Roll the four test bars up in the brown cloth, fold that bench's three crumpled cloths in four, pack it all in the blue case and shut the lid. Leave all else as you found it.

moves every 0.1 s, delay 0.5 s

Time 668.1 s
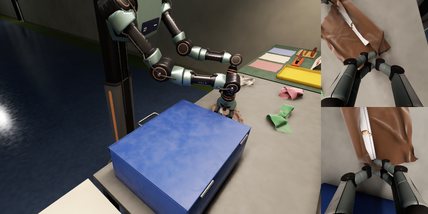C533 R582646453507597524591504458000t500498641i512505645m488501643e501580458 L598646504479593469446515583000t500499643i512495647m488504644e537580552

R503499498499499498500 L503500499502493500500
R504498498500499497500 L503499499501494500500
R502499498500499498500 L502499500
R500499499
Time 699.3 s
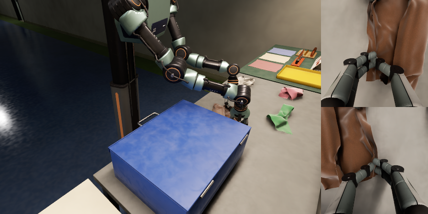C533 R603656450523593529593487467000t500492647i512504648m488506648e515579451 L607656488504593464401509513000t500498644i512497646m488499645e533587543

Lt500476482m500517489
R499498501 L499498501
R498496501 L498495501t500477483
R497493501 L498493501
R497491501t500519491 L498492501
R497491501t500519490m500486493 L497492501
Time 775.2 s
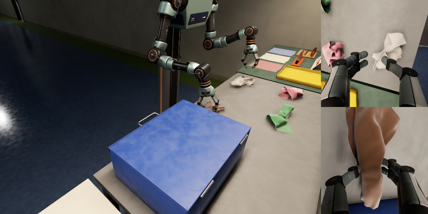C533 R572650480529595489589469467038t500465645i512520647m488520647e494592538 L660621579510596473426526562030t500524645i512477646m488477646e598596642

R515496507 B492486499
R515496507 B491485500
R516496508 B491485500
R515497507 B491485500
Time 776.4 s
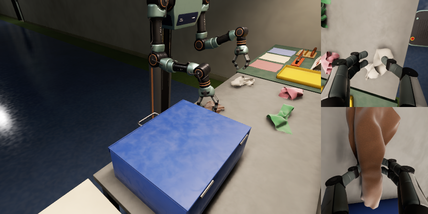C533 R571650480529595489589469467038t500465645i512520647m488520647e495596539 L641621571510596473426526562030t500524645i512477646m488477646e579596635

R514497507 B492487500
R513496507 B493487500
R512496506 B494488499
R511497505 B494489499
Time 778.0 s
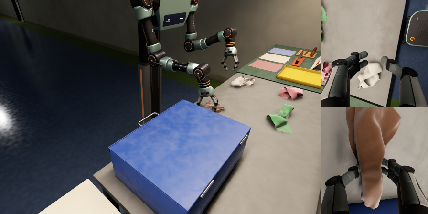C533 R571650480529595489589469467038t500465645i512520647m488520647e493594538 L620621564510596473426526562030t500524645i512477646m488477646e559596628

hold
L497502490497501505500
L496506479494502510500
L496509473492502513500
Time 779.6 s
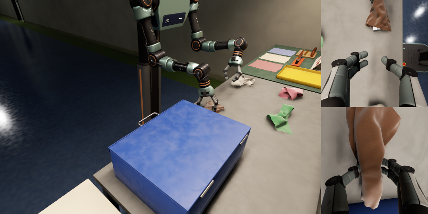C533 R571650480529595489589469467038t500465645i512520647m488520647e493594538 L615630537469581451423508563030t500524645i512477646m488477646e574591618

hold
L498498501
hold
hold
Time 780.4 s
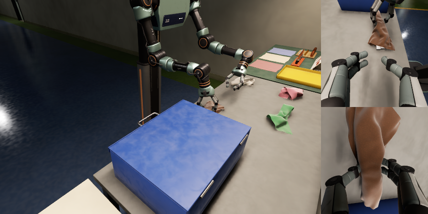C533 R571650480529595489589469467038t500465645i512520647m488520647e493594539 L613635523450564442424500565030t500524645i512477646m488477646e582585609

R507496506 B497491500
R507497507 B497489501
R507497507 B497488501
R507497506 B497489500
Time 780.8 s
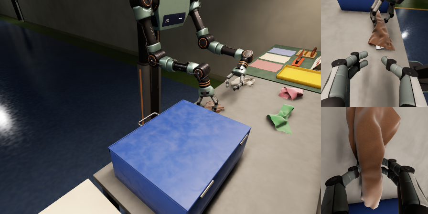C533 R571650480529595489589469467038t500465645i512520647m488520647e493594538 L613635523450564442424500565030t500524645i512477647m488477646e582585609

R507496505 B498491500
B499495500
hold
R500497502
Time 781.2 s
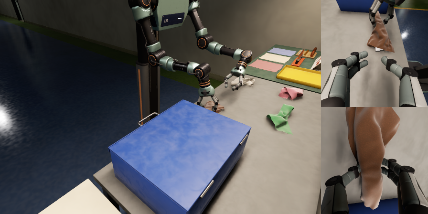C533 R571650481529595489589470467038t500465645i512520647m488520647e492593538 L609634521450564442424500565030t500524645i512477646m488477646e578585607

hold
hold
hold
hold
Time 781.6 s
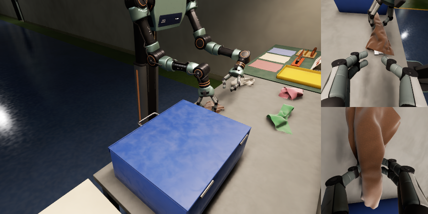C533 R571650480529595489589469467038t500465645i512520647m488520647e492592537 L607635519450564442424500565030t500524645i512477646m488477646e576585605

R499497500502502502500
R499497500503504504500
R499497500504506505500
R499498500505506505500
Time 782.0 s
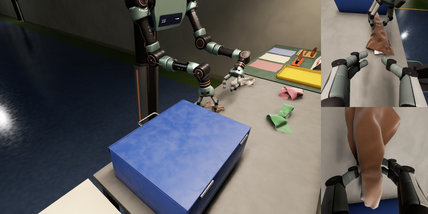C533 R571650480529595489589469467038t500465645i512520647m488520647e492592537 L607635519450564442424500565030t500524645i512477646m488477646e576585605

R499498499505505505500
R499498499504505505500
R499499500504505505500
R500499500505506505500
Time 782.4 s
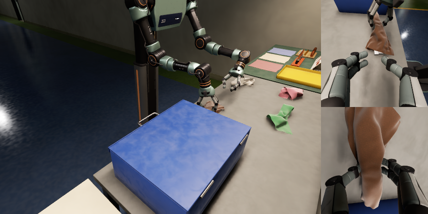C533 R571650480525596491589474463038t500465645i512520647m488520647e494591535 L607635519450564442424500565030t500524645i512477646m488477646e576585605

R499500500505506504500
R499500500505505503500
R498501500506505503500
R499502499506505503500
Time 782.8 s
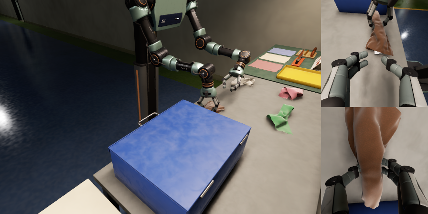C533 R571651480517598496587483454038t500465645i512520647m488520647e498589531 L607635519450564442424500565030t500524645i512477646m488477646e576585605

R499502499506506503500
R499502500506505503500m500473488
R499500500504503502500
R499498501
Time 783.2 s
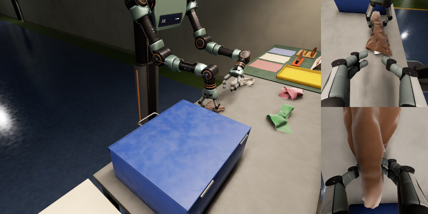C533 R571652480511599502584491447038t500465645i512520647m488520647e501587526 L607635519450564442424500565030t500524645i512477646m488477646e576585605

hold
hold
hold
R500498501
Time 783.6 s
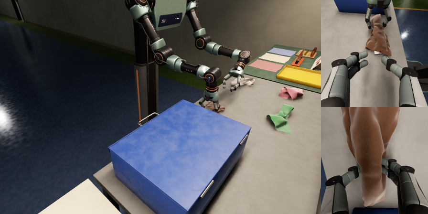C533 R571654479507599510580500440038t500465645i512520647m488520647e504584522 L607635519450564442424500565030t500524645i512477646m488477646e576585605

R502498502 B499498500
R504497503 B497495501
R506497504 B496491501
R507497504 B495489501
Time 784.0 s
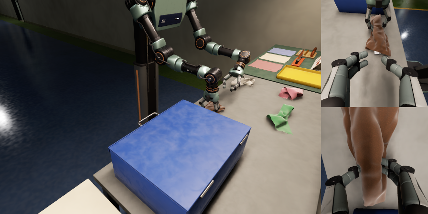C533 R571654479507599510580500440038t500465645i512520647m488520647e504584522 L607635519450564442424500565030t500524645i512477646m488477646e576585605

R508497504500501500500 B494488501
R510497505 B494487502
R511497506 B494487502
R511497506 B494488501
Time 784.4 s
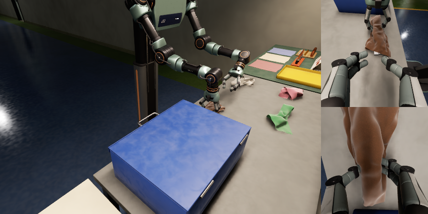C533 R571654480507599510580500440038t500465645i512520647m488520647e503583521 L605635519450564442424500565030t500524645i512477646m488477646e574585605

R509498505 B495489501
R507497504 B496491501
R505497503 B497493501
hold
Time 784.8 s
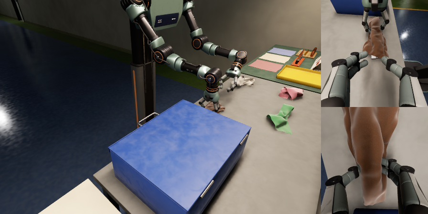C533 R571654479507599510580500440038t500465645i512520647m488520647e502581518 L600635517450564442424500565030t500524645i512477646m488477646e569585602

hold
hold
L500500502503495503500t500504500i500495500m500495500
R499496501 L500501502506491507500t500505500
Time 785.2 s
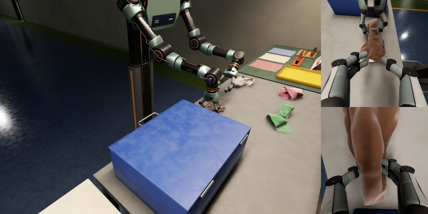C533 R571654479507599510580500440038t500465645i512520647m488520647e501578516 L596635515451564442424500565030t500524645i512477646m488477646e565585601

L499501502508489509500
L499501502508489508500
L500502502508488508500
R499497501 L500502502508489508500
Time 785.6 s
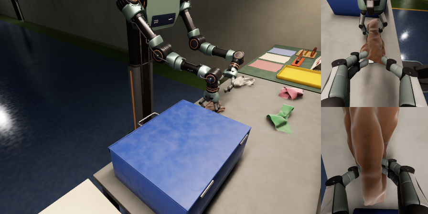C533 R571654479507599510580500440038t500465645i512520647m488520647e501578516 L596635515451564441422498563031t500525645i512476647m488477646e565585601

L500502502508489508500
L500501502508489508500
L500501502508488509500
L500501502508488509500
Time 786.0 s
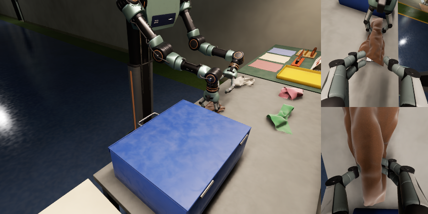C533 R571654479507599510580500440038t500465645i512520647m488520647e501578516 L597636516453565441414481548040t500529645i512472647m488472646e564585602

L500502502508489508500
L500501502508489508500
L500501502508489508500
L500501502508489508500
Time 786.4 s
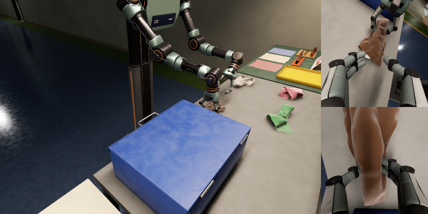C533 R571654479507599510580500440038t500465645i512520647m488520647e501578517 L597637516454566441411465530040t500529645i512472647m488472646e564586602

L500502502508489508500
L500501502508489508500
L500501501508489508500
L500501501508489508500
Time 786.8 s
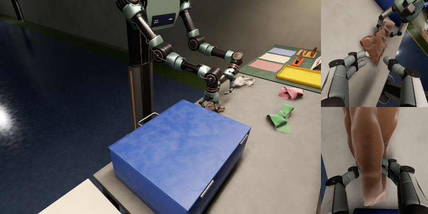C533 R571654479507599510580500440038t500465645i512520647m488520647e501578517 L598638517455568441413452511040t500529645i512472647m488472646e564586602

L500501502508488509500
L499502502508488509500
L499504501508489508500
L498505499507489508500
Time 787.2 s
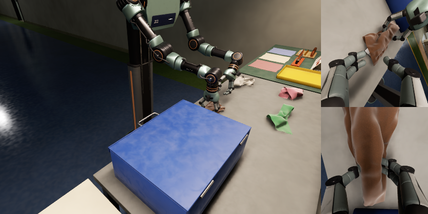C533 R571654479507599510580500440038t500465645i512520647m488520647e501578517 L598639517457569442419442491040t500529645i512472647m488472646e563586602

L496507497507489509500
L494510496507489509500
L494512496507488509500
L494512496507489508500
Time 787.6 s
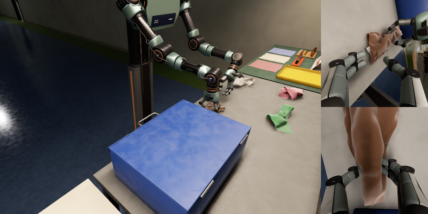C533 R571654479507599510580500440038t500465645i512520647m488520647e501578517 L599641517457570443431434471040t500529645i512472647m488472646e564586602

L494511495505491507500
L494510494504493505500
L493509495502496502500
L492508495501498501500
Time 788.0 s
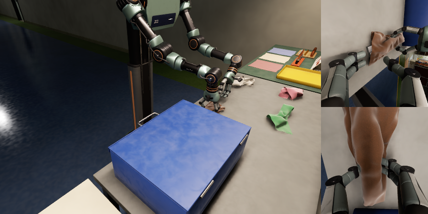C533 R571654479507599510580500440038t500465645i512520647m488520647e501578517 L597646515457571444446430453040t500529645i512472647m488472646e563585600

L495505497
L498500499
hold
hold
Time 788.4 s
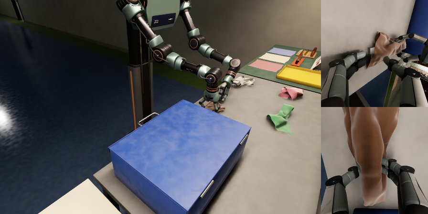C533 R571654479507599510580500440038t500465645i512520647m488520647e501578517 L595650513457571443457429444040t500529645i512472647m488472646e564584597

L497499499
L495498495
L493498493
L493498494
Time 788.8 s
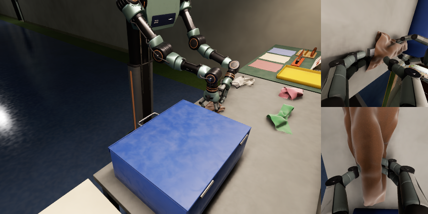C533 R571654479507599510580500440038t500465645i512520647m488520647e501578517 L594652512457571443458429443040t500529645i512472647m488472646e563583596

L493499494
L494499494
L493498494
L493498494
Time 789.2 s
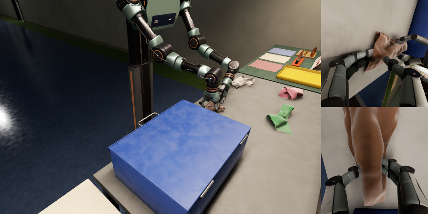C533 R571654479507599510580500440038t500465645i512520647m488520647e501578517 L593652510458571443458429443040t500529645i512472647m488472646e563583595

L492498493
L493498494i500501500
L495499496
hold
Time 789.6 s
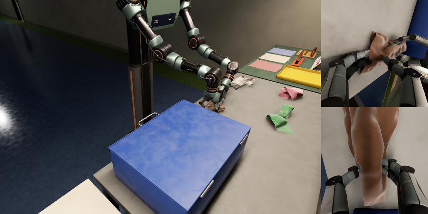C533 R571654479507599510580500440038t500465645i512520647m488520647e501578517 L591652507458571444458429443040t500529645i512471647m488472646e562582593

hold
Li500501500
hold
Li500501500
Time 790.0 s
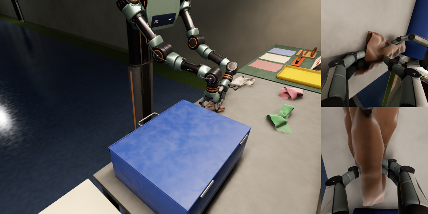C533 R571654479507599510580500440038t500465645i512520647m488520647e501578517 L588652504458571443458429443040t500529645i512471647m488472646e561582591

L497498499
L495498497
L494498495
L494498495
L494497495
L494498495
L496498497
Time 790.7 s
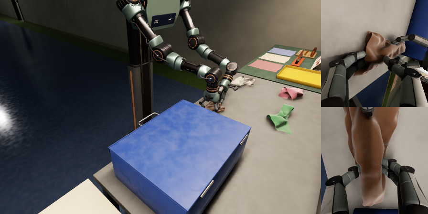C533 R571654479507599510580500440038t500465645i512520647m488520647e501578517 L588652504458571443458429443040t500529645i512472647m488472646e561582591

Li500502500
hold
hold
hold
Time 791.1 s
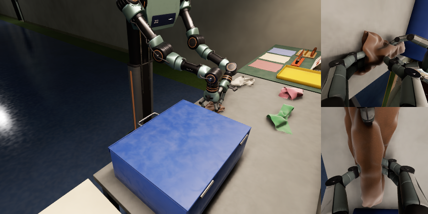C533 R571654479507599510580500440038t500465645i512520647m488520647e501578517 L586652502457571444458429443041t500529645i512472647m488471646e560581589

hold
hold
L498498502
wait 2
Li500499500
hold
L498498499
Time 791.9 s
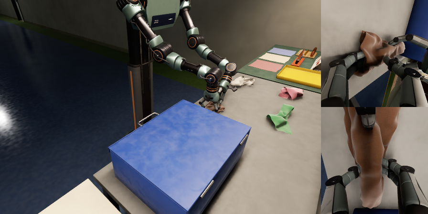C533 R571654479507599510580500440038t500465645i512520647m488520647e501578517 L586652501457571443458429443040t500529645i512472647m488472646e560581589

L497498498
L496498496
L495499495
L494499495
L494498496i500501500
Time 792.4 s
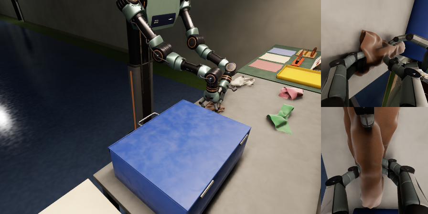C533 R571654479507599510580500440038t500465645i512520647m488520647e501578517 L585652501457571443458429443040t500529645i512472647m488472646e560581589

L495498497
hold
hold
Li500502499
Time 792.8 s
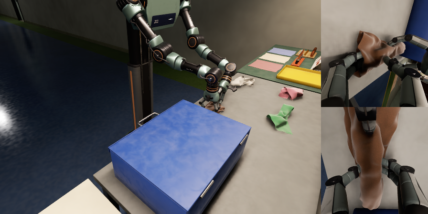C533 R571654479507599510580500440038t500465645i512520647m488520647e501578517 L584652499458571443458429443041t500529645i512471647m488471646e560580588

hold
Lm500502500
L500498503i500501500
L503498506m500501500
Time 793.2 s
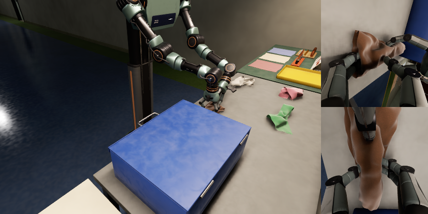C533 R571654479507599510580500440038t500465645i512520647m488520647e501578516 L583652498457571444458429443041t500529645i512471647m488471646e559580587

L505498509
L506497512i500499500m500499500
L507497514
L509497515
L511497516
L512497517
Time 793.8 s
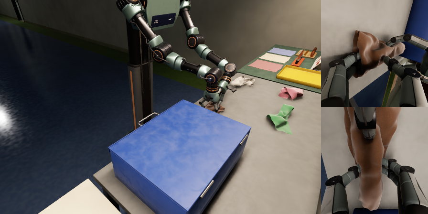C533 R571654479507599510580500440038t500465645i512520647m488520647e501578517 L584652499458571443458429443039t500529645i512473646m488473646e560581588

L512497518
L512497519
L510497517
L505497509
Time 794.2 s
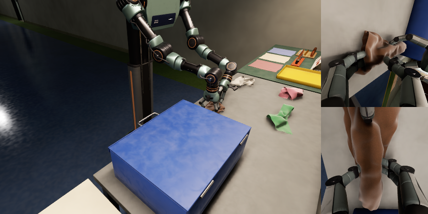C533 R571654479507599510580500440038t500465645i512520647m488520647e501578517 L588651504458571443458429443040t500529645i512472646m488472646e561583592

hold
L499499501
hold
hold
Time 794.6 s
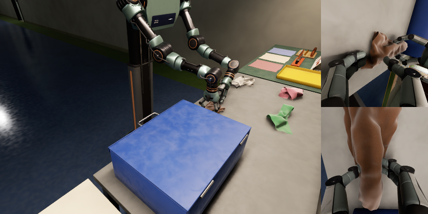C533 R571654479507599510580500440038t500465645i512520647m488520647e501578516 L594650511458571443458429443040t500529645i512472646m488472646e563584597

L489498501504502500500
L480497500508503501500
L474496499510503502500
L475496499510503502500
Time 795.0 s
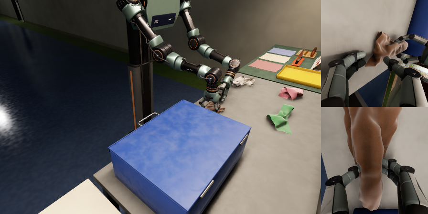C533 R571654479507599510580500440038t500465645i512520647m488520647e501578516 L595650512457571443458429443040t500529645i512472646m488472646e563584597

L477497500509503502500
L479498500509503502500
L485501500
L492504499502501500500
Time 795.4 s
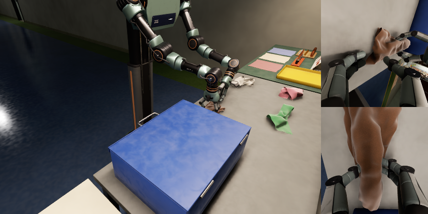C533 R571654479507599510580500440038t500465645i512520647m488520647e501578517 L590650513455574450457433439040t500529645i512472646m488472646e559585595

L495507500
L495506500501500501500
L493504503502501503500
L491501505503502504500
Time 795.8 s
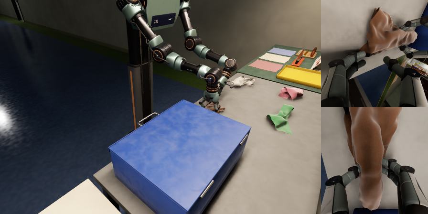C533 R571654479507599510580500440038t500465645i512520647m488520647e501578516 L581650512451578462456440433040t500529645i512472646m488472646e555584591

L489499507504502504500
L488498507505502505500
L487498506505503505500
L488498506505503505500
